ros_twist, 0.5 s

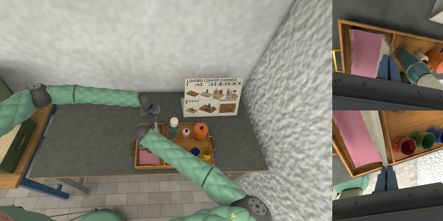R 577 -351 998, 6 -25 -97, 24 -94 25, 2. L 776 -298 997, 6 -25 -97, 24 -94 26, 2. Base. Camera 233 -463 1902, 57 10 -82, 22 -98 3

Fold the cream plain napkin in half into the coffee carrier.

right_twist: {linear: {x: 0.000, y: -0.011, z: -0.018}, angular: {x: -0.07, y: -0.03, z: 0.00}}
right_gripper: {position: 0.002}
left_twist: {linear: {x: 0.004, y: -0.011, z: -0.018}, angular: {x: -0.07, y: -0.01, z: 0.01}}
left_gripper: {position: 0.005}
cmd_vel: {linear: {x: 0.000, y: 0.000}, angular: {z: 0.000}}
